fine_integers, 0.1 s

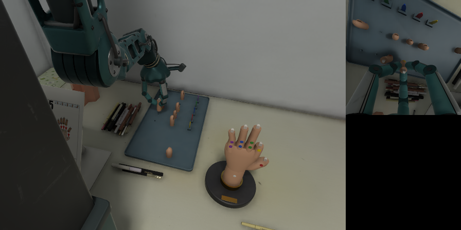R 416 -11 66, -8 -14 -99, -98 18 6, 10, tips 0 -13 151, 12 7 151, -12 7 152. Base. Camera -163 -214 553, 72 19 -67, 28 -96 3
41553,-1081,6597,19235,-22885,810,1020,0,-1317,15127,1164,672,15131,-1177,680,15156,0,0,0

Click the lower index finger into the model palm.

40582,-2919,10289,18357,-23689,840,1052,0,596,13998,-1434,-827,13232,1496,-805,13180,10,2,0
